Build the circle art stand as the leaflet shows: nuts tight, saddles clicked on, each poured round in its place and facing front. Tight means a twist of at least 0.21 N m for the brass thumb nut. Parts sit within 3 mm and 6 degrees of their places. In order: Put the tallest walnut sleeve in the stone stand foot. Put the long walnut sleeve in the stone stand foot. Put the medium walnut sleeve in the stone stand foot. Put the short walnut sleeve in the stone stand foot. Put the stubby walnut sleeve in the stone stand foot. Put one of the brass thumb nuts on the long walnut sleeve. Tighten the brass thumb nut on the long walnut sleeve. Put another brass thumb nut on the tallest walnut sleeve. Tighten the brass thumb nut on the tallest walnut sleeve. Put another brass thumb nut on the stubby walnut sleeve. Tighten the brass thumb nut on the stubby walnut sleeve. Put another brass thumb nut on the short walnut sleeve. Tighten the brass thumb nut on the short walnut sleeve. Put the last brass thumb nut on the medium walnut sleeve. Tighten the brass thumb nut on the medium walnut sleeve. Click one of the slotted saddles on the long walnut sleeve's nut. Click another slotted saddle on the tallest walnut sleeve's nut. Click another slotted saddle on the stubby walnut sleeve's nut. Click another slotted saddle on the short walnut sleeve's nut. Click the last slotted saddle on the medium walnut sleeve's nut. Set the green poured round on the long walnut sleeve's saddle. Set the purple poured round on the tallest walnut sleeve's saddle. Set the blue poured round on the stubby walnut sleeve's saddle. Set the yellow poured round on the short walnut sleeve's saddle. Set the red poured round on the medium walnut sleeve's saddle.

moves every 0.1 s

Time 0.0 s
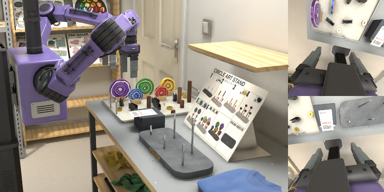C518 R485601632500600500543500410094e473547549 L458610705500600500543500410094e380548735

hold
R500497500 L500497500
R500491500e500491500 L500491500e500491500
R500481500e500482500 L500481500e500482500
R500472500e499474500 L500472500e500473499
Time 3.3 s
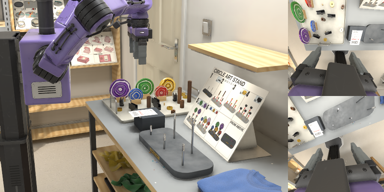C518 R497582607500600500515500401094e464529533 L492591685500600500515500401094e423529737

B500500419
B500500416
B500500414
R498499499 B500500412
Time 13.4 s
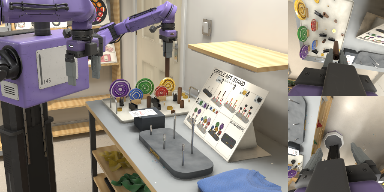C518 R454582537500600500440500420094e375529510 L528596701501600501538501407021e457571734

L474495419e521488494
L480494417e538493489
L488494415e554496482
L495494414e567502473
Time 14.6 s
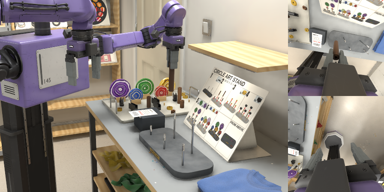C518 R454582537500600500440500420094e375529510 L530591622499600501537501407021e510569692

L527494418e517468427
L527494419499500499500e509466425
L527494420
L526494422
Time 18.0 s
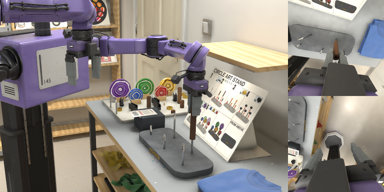C518 R454582537500600500440500420094e375529510 L546624571500600500537500407021e515573649

L500547500
L500538500
L500528500
L500515500
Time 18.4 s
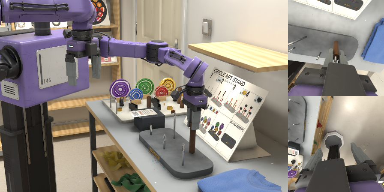C518 R454582537500600500440500420094e375528510 L546636571500600500537500407021e515580649

hold
hold
hold
L500501500500500500515
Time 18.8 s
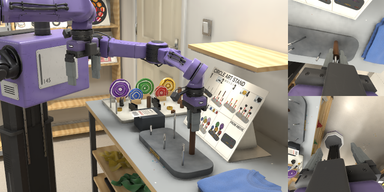C518 R454582537500600500440500420094e375528510 L546637571500600500537500407021e515580649

hold
hold
hold
L500499500
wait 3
L500486500
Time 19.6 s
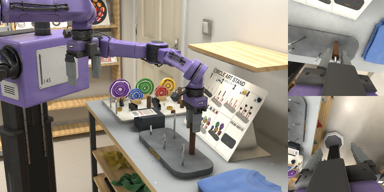C518 R454582537500600500440500420094e375528510 L546638571500600500537500407036e515580649

L500470501e501489500
L498449506e501478506
L495439515e502473515
L489445535e503473538
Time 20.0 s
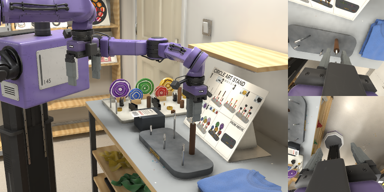C518 R454582537500600500440500420094e375529510 L546625573500600500537500407036e516575651

L483460555e502481559
L478481572e499493574
L476496579e493502579
L475507581e485506581
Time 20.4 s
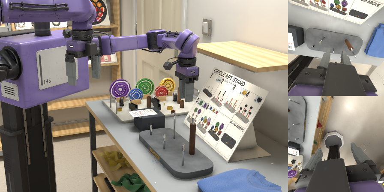C518 R454582537500600500440500420094e375529510 L541615589501600499537499407036e516571673

L475512580e478509578
L475514580
L475514580
L477515581
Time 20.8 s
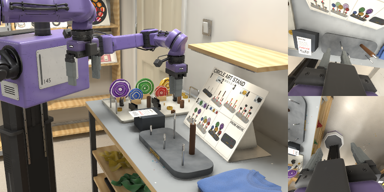C518 R454582537500600500440500420094e375529510 L532618619501600499537499407036e507573699

L479515581
L483515582
L487515582
L492515583
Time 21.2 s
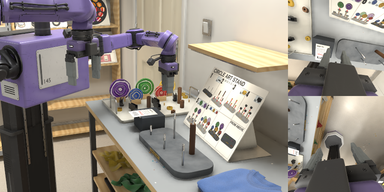C518 R454582537500600500440500420094e375529510 L526623646501600499537499407036e488576721

L496516583
L500516583
L504516583
L509515583501499500500
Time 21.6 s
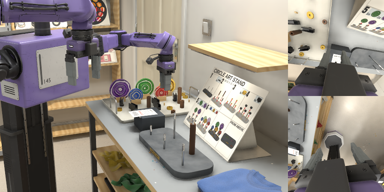C518 R454582537500600500440500420094e375529510 L526628673500600499537499407036e466580732

L514515582
L519515581
L523515580
L528515580
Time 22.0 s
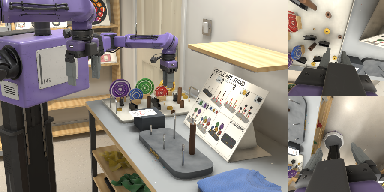C518 R454582537500600500440500420094e375529510 L532633700500600499537499407036e455583734

L531514578
L534513575e517508496
L535512570e525508494
L532511559
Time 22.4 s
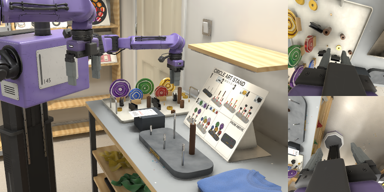C518 R454582537500600500440500420094e375529510 L541637722500600499537499407036e459585733

L526508545
L516505527
hold
L502500504
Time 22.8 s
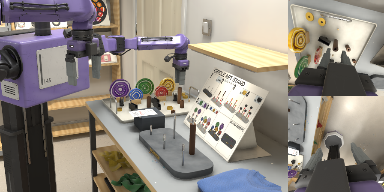C518 R454582538500600500440500420094e375528510 L549640736500600499537499407036e465586731

hold
hold
L500500501
L500507501
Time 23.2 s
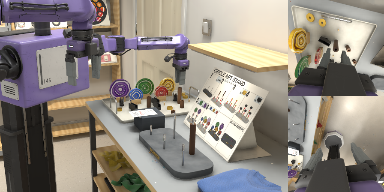C518 R454582537500600500440500420094e375528510 L549640736500600500537500407036e465586732

L500518501
L500527500
L500530500
L500525500
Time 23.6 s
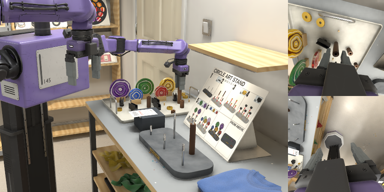C518 R454582537500600500440500420094e375528510 L549648736500600500537500407036e466586731

L500515500
L500506500
hold
L499500500500500500492
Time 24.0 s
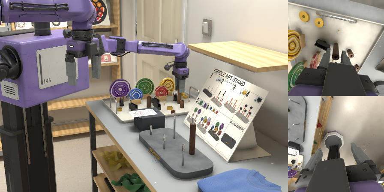C518 R454582537500600500440500420094e375528510 L550651736500600500537500407036e466587731

hold
L500500500500500500492
hold
L500499500500500500492
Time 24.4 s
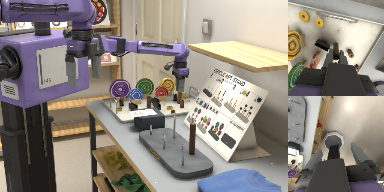C518 R454582537500600500440500420094e375528510 L549651736500600500537500407021e466587731

hold
hold
hold
L500489500
L499477499
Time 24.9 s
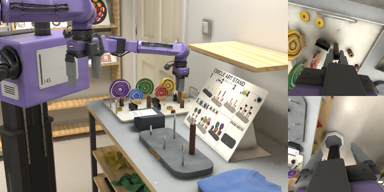C518 R454582538500600500440500420094e375528510 L549649736500600500537500407021e466587731

L495460495e493496503
L488450488e489497504
L476448475e479496506
L463453462
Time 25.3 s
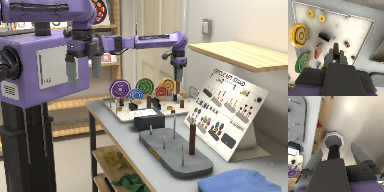C518 R454582538500600500440500420094e375529510 L546636733501600500537500407021e462586733

L453465451
L448475443
L450482437e470489504
L456484431e478488503
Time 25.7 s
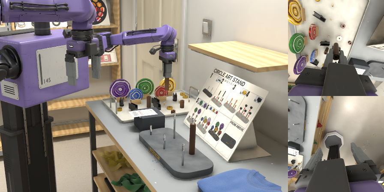C518 R454582537500600500440500420094e375528510 L529625713502600501537500407021e449582735

L464485427e494486501
L472484423e510483500
L480485421
L487485419
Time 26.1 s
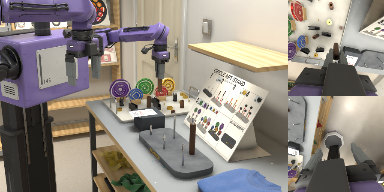C518 R454582537500600500440500420094e375529510 L520620692501600501537500407021e450577735

L494484418
L500484417
L505484417
L508485417
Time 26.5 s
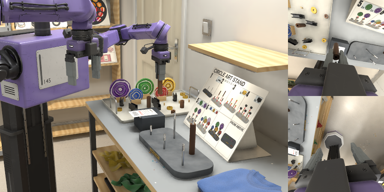C518 R454582538500600500440500420094e375529510 L520614662500600501537501407021e470573731

L512485418
L515485418499501500500
L517484419
L519484419
